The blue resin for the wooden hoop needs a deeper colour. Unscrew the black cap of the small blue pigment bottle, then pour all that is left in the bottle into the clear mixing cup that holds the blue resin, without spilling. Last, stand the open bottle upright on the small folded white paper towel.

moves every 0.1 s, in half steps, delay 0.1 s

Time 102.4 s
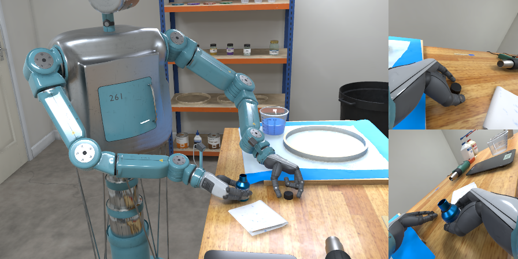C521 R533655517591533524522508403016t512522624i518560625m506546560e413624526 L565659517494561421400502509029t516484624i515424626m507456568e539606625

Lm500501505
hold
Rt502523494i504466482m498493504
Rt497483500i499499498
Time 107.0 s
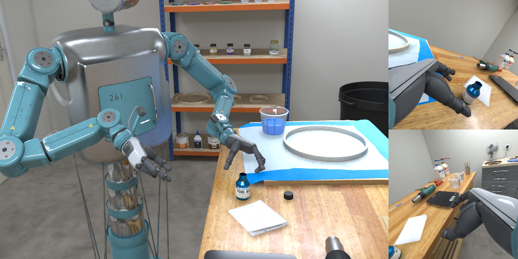C521 R476625493579562498498500400039t511507624i521583625m505540564e371611498 L534646538486544411401500516094t515510624i521396625m505408626e524615655

hold
L498502496t500497501i500503501m500506500
L495508485499502498500t500491501i500509500m500512500
L493516468t500489501i500511500m500512500
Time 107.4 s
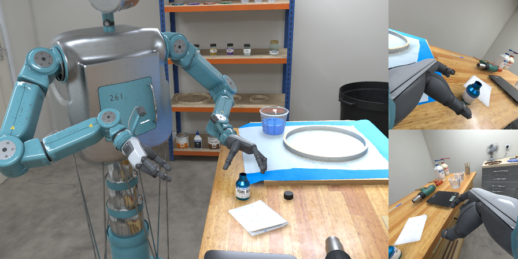C521 R476625493579562498498500400039t511507624i521583625m505540564e371611498 L533646538486544411401500516096t515511623i521398625m504398625e524615655

L491524451t500489501i500510500m500511500
L489530441t500489500i500509500m500511500
L490528443t500488500i500505500m500505500
L491524451m500505500
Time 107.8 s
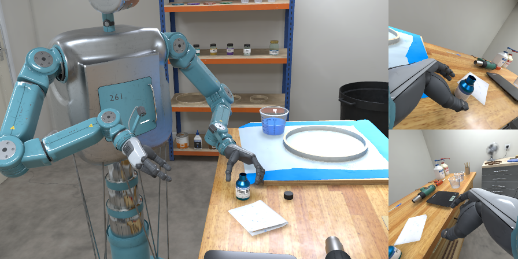C521 R476625493579562498498500400039t511507624i521583625m505540564e371611498 L531651527485543411401500517070t515497625i521411626m504413625e521621647

L494516468t500496500i500503500
L496510482t500501500i500501500m500501500
L499504494t500495500i500505500m500503500
Lt500499500i500502500m500501500
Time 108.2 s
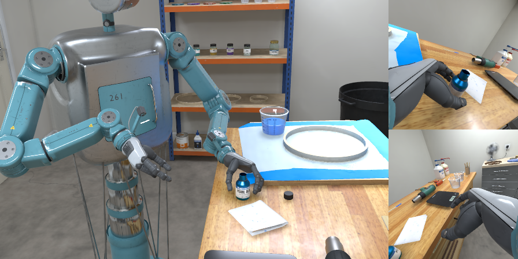C521 R476625493579562498498500400039t511507624i521583625m505540564e371611498 L530655521485544411401501517062t515491625i521414626m504416625e518625639

Lt500495500i500502500m500502500
L500500500t500501500m499500500
Lt500497500i501504500m500504500
Lt500496500m500505500
Li500505500m500505500
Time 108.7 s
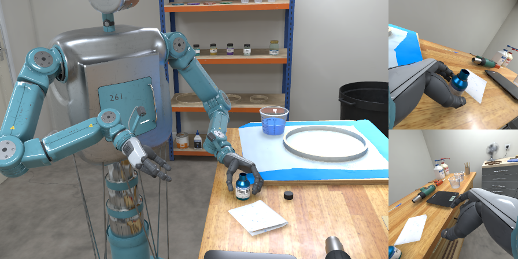C521 R476625493579562498498500400039t511507624i521583625m505540564e371611498 L530655521485544411401500517054t515487625i521418626m504419626e518626639

Lt500496500i500505500m500505500
Lt500496500i500505500m500506500
Lt500496500i500506500
Lt500496500i500506500m500506500
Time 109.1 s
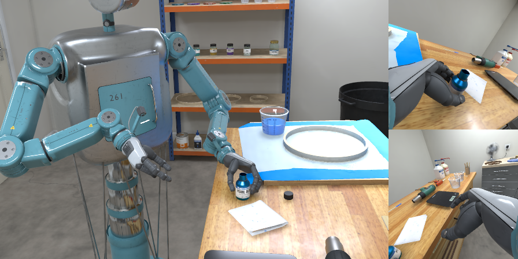C521 R476625493579562498498500400039t511507624i521583625m505540564e371611498 L530655521485544411401500517043t515482625i521424626m504425626e518626639

Lt500496500i500506500m500506500
Lt500498500i500502500m500501500
Lt501486497i500508498m500503498
Lt502473493i499515496m500507497
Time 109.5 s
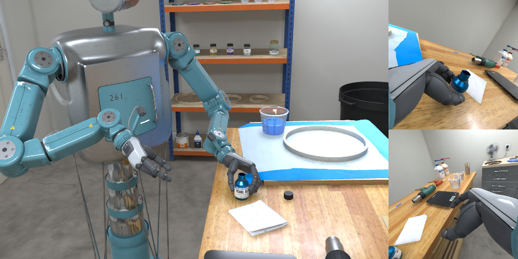C521 R476625493579562498498500400039t511507624i521583625m505540564e371611498 L530655521485544411401500517039t515482625i521428626m504428626e518626639

Lt503467490i499519494m500510496
Lt503469490i499520494
Lt503469490i499522493m501512496
Li499521494
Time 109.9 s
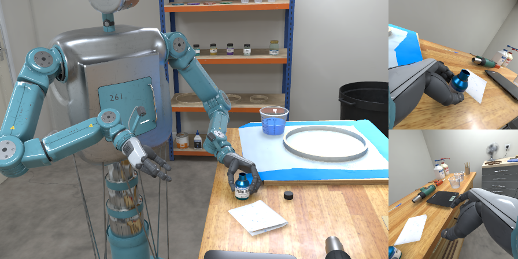C521 R476625493579562498498500400039t511507624i521583625m505540564e371611498 L530655521485544411401500517036t515479624i521429625m504428625e518626639

hold
hold
L503490501500498500500e510494498
L509476500500494500500
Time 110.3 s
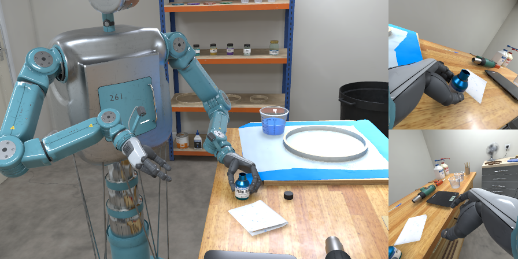C521 R476625493579562498498500400039t511507624i521583625m505540564e371611498 L530654521485544411401500517036t515479624i520429625m504428625e518626639

L519456504500488500500
L531440515500482500500
L543434529500474500500
L553436540500468500500e514486511
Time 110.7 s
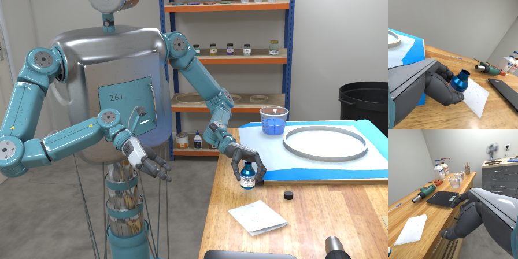C521 R476625493579562498498500400039t511507624i521583625m505540564e371611498 L536644523495544410400500506036t515479624i520429625m504428625e520624639

L558442553500466500500e516484517
L563446562500468500500e515482524
L561456569500470500500e515478533
L561460574500472500500e515472539
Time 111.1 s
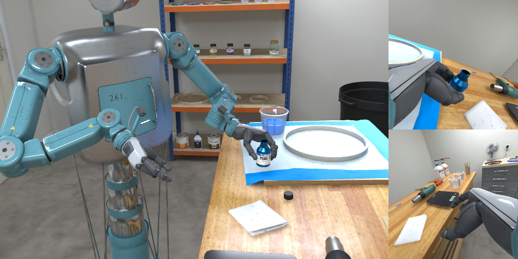C521 R476625493579562498498500400039t511507624i521583625m505540564e371611498 L549632535516544412402500482036t515479624i520429625m504428625e523620643

L561466578500474500500e517466547
L560470581500478500500e517460554
L556474582499480498500e517450558
L553476586502482499500e505454561
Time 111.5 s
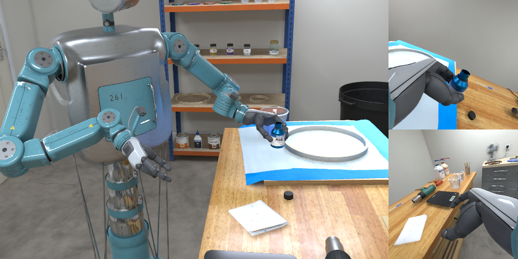C521 R476625493579562498498500400039t511507624i521583625m505540564e371611498 L563625552531544416406500465036t515479624i520429625m504428625e527613653

L552478588502482499500e485470566
L550484592500484500500e464486566
L544486594500486500500e444498566
L541486598499488498500e439496564
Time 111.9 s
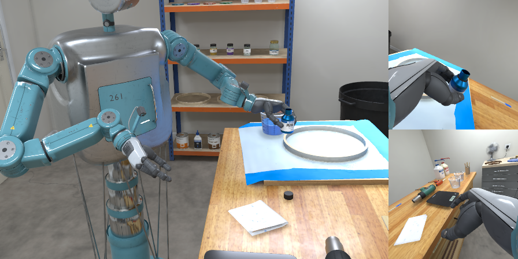C521 R476625493579562498498500400039t511507624i521583625m505540564e371611498 L574621571541544420411500454036t515479624i520429625m504428625e525605668

L537490602499488498500e443482565
L533492604502488499500e445472564
L527494604504490498500e439470560
L518496606504492500500e426482550
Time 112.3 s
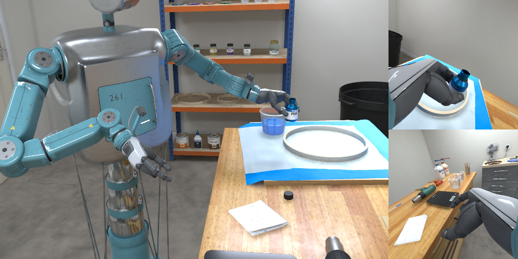C521 R476625493579562498498500400039t511507624i521583625m505540564e371611498 L581619593547545424415501448036t515479624i520429625m504428625e512602682

L510498607510492502500e417498539
L503498606516494502500e413504530
L493500604521496504500e415500525
L485502603524496505500t502469490i500521494m500512497e417496519
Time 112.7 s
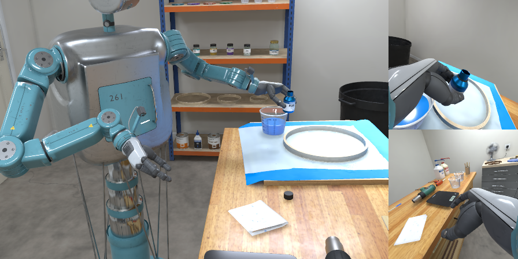C521 R476625493579562498498500400039t511507624i521583625m505540564e371611498 L583619616549552430417504445036t515479624i520429625m504428625e495599691

L476504603528496505500e419492514
L469504597531498506500e422488511
L463504584529498507500e426490506
L463504569525498507500e437492502
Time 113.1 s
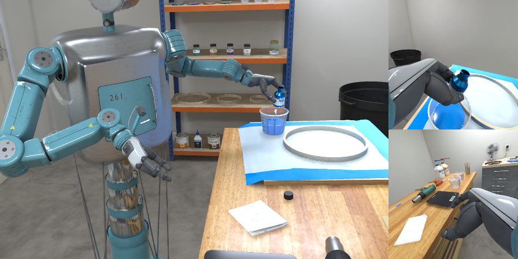C521 R476625493579562498498500400039t511507624i521583625m505540564e371611498 L577620638548567443418512445036t515479624i521429625m504428626e478597695

L473504547519500504500e455498498
L482502528512500503500
L490502513
hold
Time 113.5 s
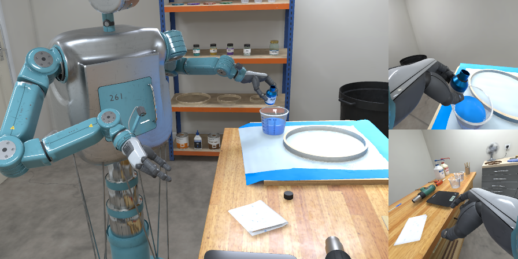C521 R476625493579562498498500400039t511507624i521583625m505540564e371611498 L572621647546575452417516446036t515479624i521429625m504428626e468596695

hold
hold
L500498500504502500500e504502498
L501498502512504501500e506502499
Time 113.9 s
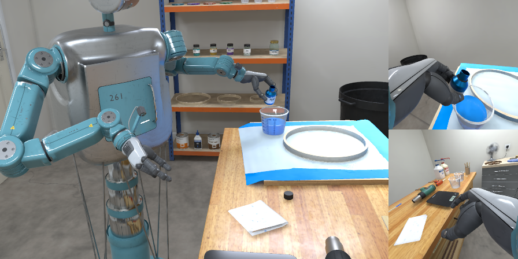C521 R476625493579562498498500400039t511507624i521583625m505540564e371611498 L572621647546575453417516446036t515479624i521429625m504428626e467596695

L502494505521508504500e513502501
L504494509531512506500e521500502
L504494509536512506500e523506498
L506494508536512506500e524514496
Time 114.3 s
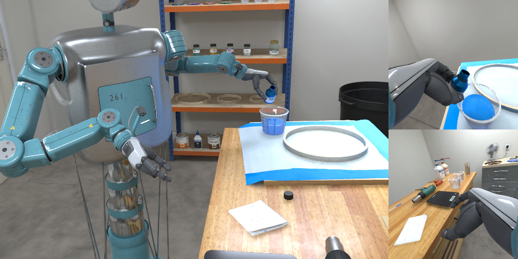C521 R476625493579562498498500400039t511507624i521583625m505540564e371611498 L572621649541584464413523455036t515479624i521429625m504428626e469596695

L505494507536514506500e525518493
L505496507537514503500e523518492
L507498506536512502500e523524488
L507500506536512502500e521528484
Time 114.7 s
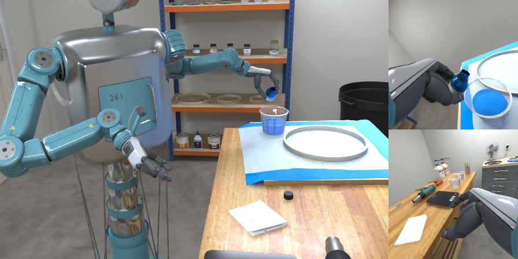C521 R476625493579562498498500400039t511507624i521583625m505540564e371611498 L573620651535592484409530471036t515479624i521429625m504428626e475599694

L507500501536514502500e521528482
L507502501536514502500e520524485
L507502501537512499500
L506504499536512497500t503467489i499523493m500514495e517494503
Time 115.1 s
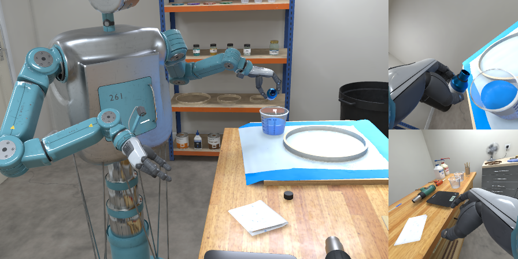C521 R476625493579562498498500400039t511507624i521583625m505540564e371611498 L575620653534594505407534488036t515479624i521429625m504428626e479605691

L506504499536514497500e511506495
L505506498536514497500
L505508498536512497500
L507508495535512495500
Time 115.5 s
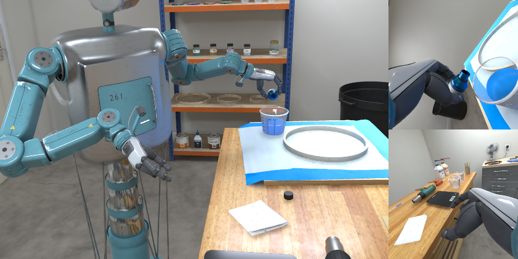C521 R476625493579562498498500400039t511507624i521583625m505540564e371611498 L576621654538589527407537507036t515479624i521429625m504429625e482605690

L506508493534514494500
L505508491534514494500e507498501
L504502489534514494500e503514492
L503494488534514492500e504514489
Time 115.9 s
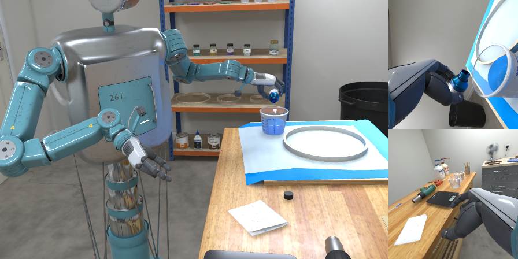C521 R476625493579562498498500400039t511507624i521583625m505540564e371611498 L578623653545577545411537526036t515479624i521429625m504429625e484603691

L502490484533514490500
L501488482535514489500
L499490483535512489500
L497490484535512489500
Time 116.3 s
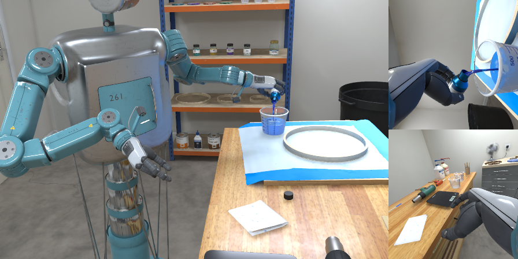C521 R476625493579562498498500400039t511507624i521583625m505540564e371611498 L578620650555560557417535544036t515479624i521429625m504429625e486604690

L496490482532514488500
L496492480532514488500e510488507
L496494482533512485500e511488506
L495496485532512484500
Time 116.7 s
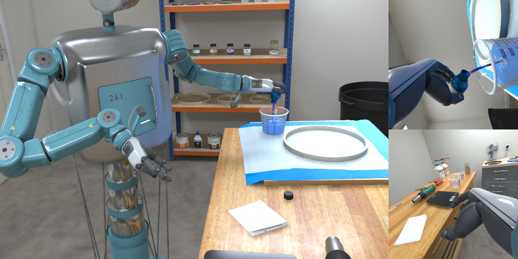C521 R476625493579562498498500400039t511507624i521583625m505540564e371611498 L578617646566540564425529560036t515479624i521429625m504429625e488602691

L496496486532514484500
L494494487530514484500e483508497
L495496489528512485500e478514495
L496498491525510487500
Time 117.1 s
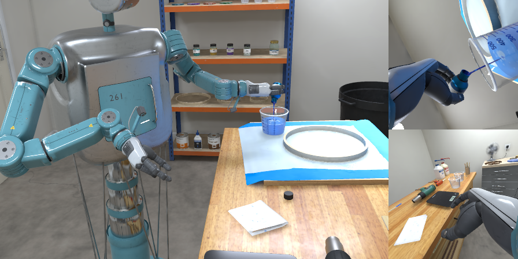C521 R476625493579562498498500400039t511507624i521583625m505540564e371611498 L577615643576516564434522572036t515479624i521429625m504429625e487602692

L497498493517508490500
L498500496510504493500
hold
hold
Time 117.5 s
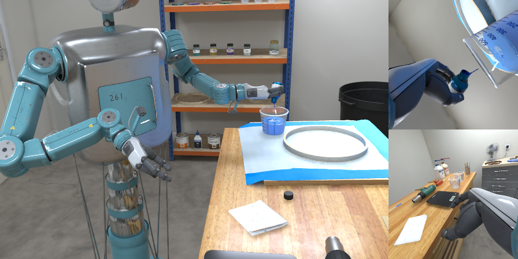C521 R476625493579562498498500400039t511507624i521583625m505540564e371611498 L577614642579504561439518577036t515479624i521429625m504429625e486602692

hold
hold
hold
hold
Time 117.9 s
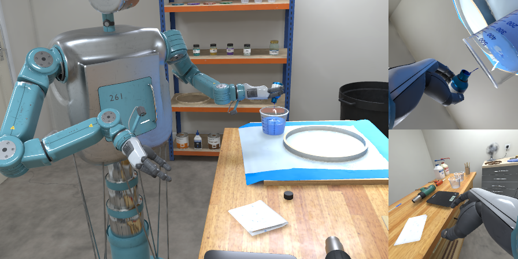C521 R476625493579562498498500400039t511507624i521583625m505540564e371611498 L577614642579504561439518577036t515479624i521429625m504429625e485603692

hold
hold
hold
hold
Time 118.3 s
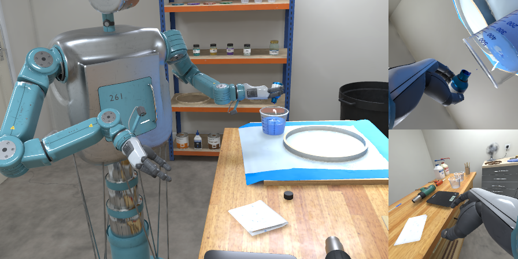C521 R476625493579562498498500400039t511507624i521583625m505540564e371611498 L577614642579504561439518577036t515479624i521429625m504429625e485602692

hold
hold
hold
hold
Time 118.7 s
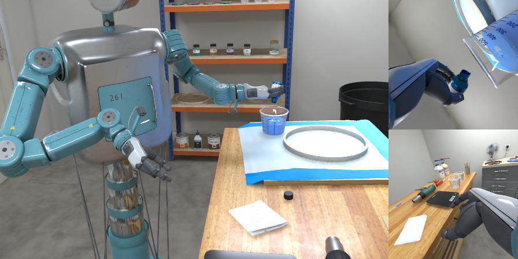C521 R476625493579562498498500400039t511507624i521583625m505540564e371611498 L577614642579504561439518577036t515479624i521429625m504429625e485602692

hold
hold
hold
hold
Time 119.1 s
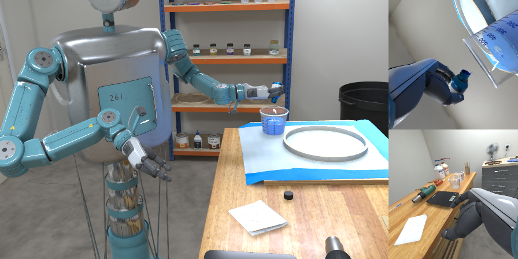C521 R476625493579562498498500400039t511507624i521583625m505540564e371611498 L577614642579504561439518577036t515479624i521429625m504429625e485602692

hold
hold
hold
hold
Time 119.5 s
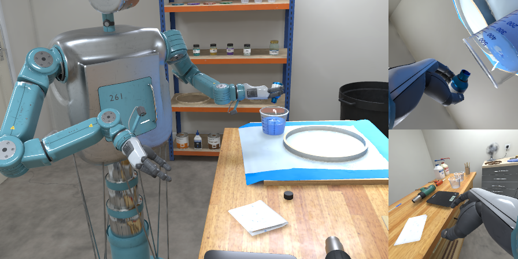C521 R476625493579562498498500400039t511507624i521583625m505540564e371611498 L577614642579504561439518577036t515479624i521429625m504429625e485602692

hold
hold
hold
hold
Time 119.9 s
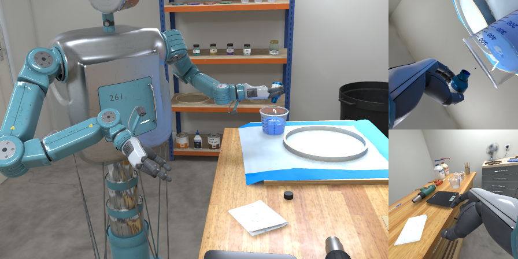C521 R476625493579562498498500400039t511507624i521583625m505540564e371611498 L577614642579504561439518577036t515479624i521429625m504429625e485602692

hold
hold
hold
hold
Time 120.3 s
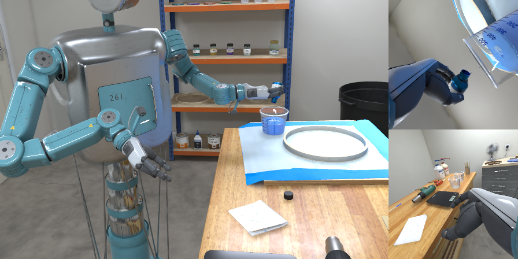C521 R476625493579562498498500400039t511507624i521583625m505540564e371611498 L577614642579504561439518577036t515479624i521429625m504429625e485602692

hold
hold
hold
hold
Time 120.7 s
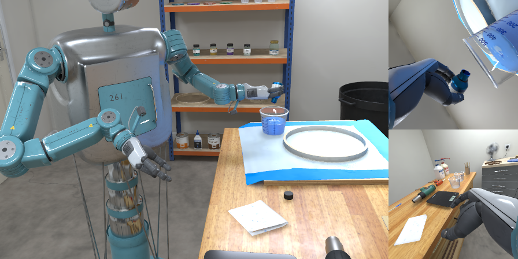C521 R476625493579562498498500400039t511507624i521583625m505540564e371611498 L577614642579504561439518577036t515479624i521429625m504429625e485602692

hold
hold
hold
hold
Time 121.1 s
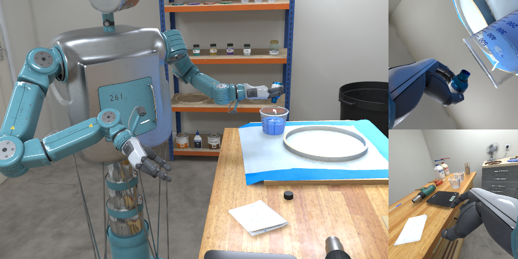C521 R476625493579562498498500400039t511507624i521583625m505540564e371611498 L577614642579504561439518577036t515479624i521429625m504429625e485602692

hold
hold
hold
hold
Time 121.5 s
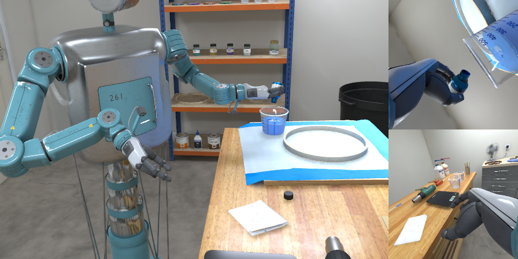C521 R476625493579562498498500400039t511507624i521583625m505540564e371611498 L577614642579504561439518577036t515479624i521429625m504429625e485602692

hold
hold
hold
hold
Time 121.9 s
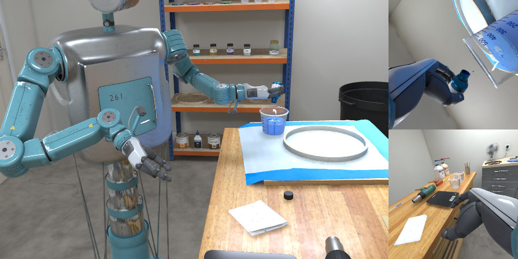C521 R476625493579562498498500400039t511507624i521583625m505540564e371611498 L577614642579504561439518577036t515479624i521429625m504429625e485602692

hold
hold
hold
hold
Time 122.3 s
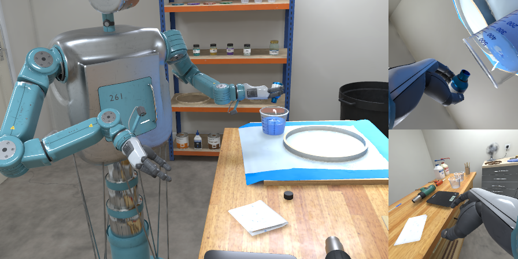C521 R476625493579562498498500400039t511507624i521583625m505540564e371611498 L577614642579504561439518577036t515479624i521429625m504429625e485602692

hold
hold
hold
hold
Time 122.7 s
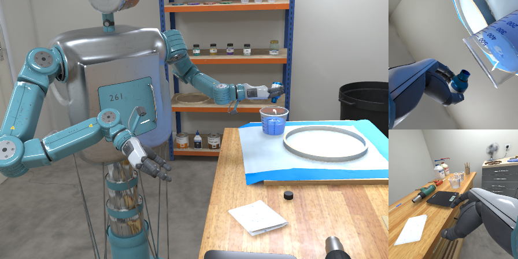C521 R476625493579562498498500400039t511507624i521583625m505540564e371611498 L577614642579504561439518577036t515479624i521429625m504429625e485602692

hold
hold
hold
hold
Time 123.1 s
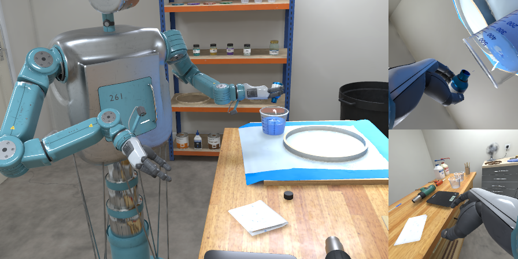C521 R476625493579562498498500400039t511507624i521583625m505540564e371611498 L577614642579504561439518577036t515479624i521429625m504429625e485602692

hold
hold
hold
hold
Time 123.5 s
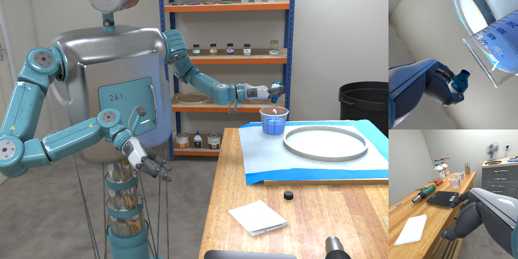C521 R476625493579562498498500400039t511507624i521583625m505540564e371611498 L577614642579504561439518577036t515479624i521429625m504429625e485602692

hold
hold
hold
hold
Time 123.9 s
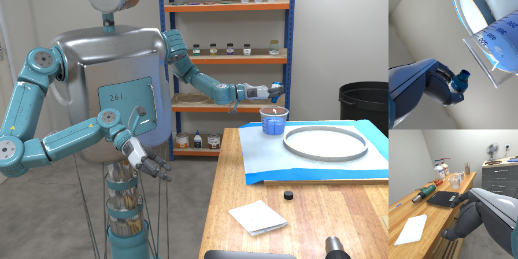C521 R476625493579562498498500400039t511507624i521583625m505540564e371611498 L577614642579504561439518577036t515479624i521429625m504429625e485602692

hold
hold
L499502503496498502500
L500502504490496507500
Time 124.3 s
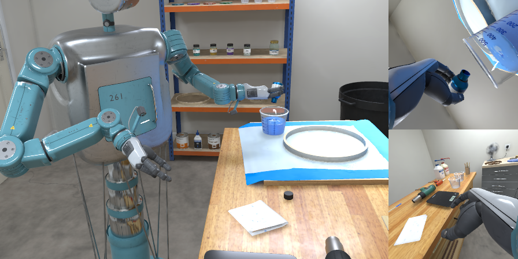C521 R476625493579562498498500400039t511507624i521583625m505540564e371611498 L577614642579504561439518577036t515479624i521429625m504429625e485602692

L501502508481492511500
L502504510474488516500
L503504512469488518500e504508494
L506504513468488516500e505506496
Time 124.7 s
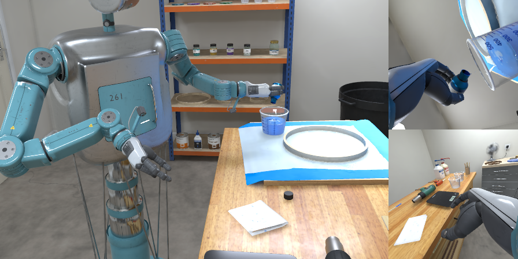C521 R476625493579562498498500400039t511507624i521583625m505540564e371611498 L577616644574521564432523570036t515479624i521429625m504429625e485604691

L506506515467486515500e504508494
L505506517467486515500
L504506518467486515500
L502508519466486513500
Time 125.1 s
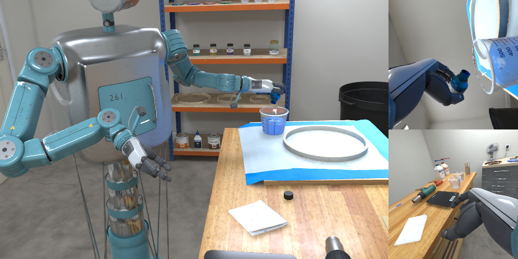C521 R476625493579562498498500400039t511507624i521583625m505540564e371611498 L578618647564545563423530556036t515479624i521429625m504429625e486606690

L502510519465486511500
L502510519465488511500
L502510519465488511500
L498510516465486511500e492506497
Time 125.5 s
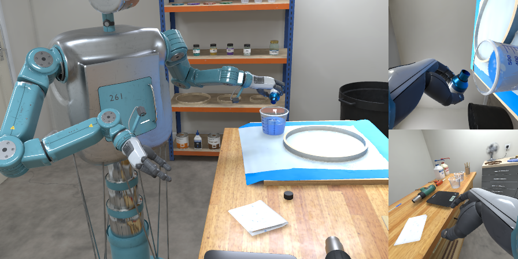C521 R476625493579562498498500400039t511507624i521583625m505540564e371611498 L578621651553565555415536540036t515479624i521429625m504429625e483608688

L498508514465486509500
L497504512465486509500
L496498511466486506500
L494492507466486506500
